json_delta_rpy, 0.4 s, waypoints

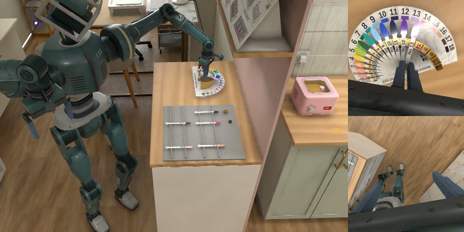R 375 -300 506, 0 0 -100, 0 -100 0, 110. L 190 719 82, 0 0 -100, 18 -98 0, 7. Base. Camera 1137 -554 1191, -51 53 -68, 73 68 -1

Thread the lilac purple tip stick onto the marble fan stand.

{"left": {"position": {"x": -0.2, "y": 0.1, "z": -6.8}, "rotation": {"roll": 0.1, "pitch": 0.0, "yaw": 0.0}, "grip": 0.00}, "base": {"forward": -0.2, "left": 0.0, "turn_left": 0.0}}
